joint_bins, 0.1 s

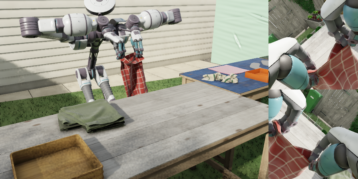R joints 141 52 -94 135 62 -77 75, 622 -89 1067, 14 0 -99, 96 22 14, 0, tips 23 59 152, 30 75 154, 6 59 152. L joints 143 47 -97 134 61 -76 80, 623 51 1067, 15 0 -99, -96 22 -14, 0, tips 23 -50 151, 29 -70 154, 6 -70 153. Torso joints 365. Base. Camera 2004 -803 1383, -81 48 -33, 52 86 -2

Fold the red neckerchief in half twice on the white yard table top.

124 128 125 128 123 130 130 0 128 128 128 128 128 128 128 128 128 124 127 125 129 123 129 129 0 128 128 128 128 128 128 128 128 128 128 128 128 128
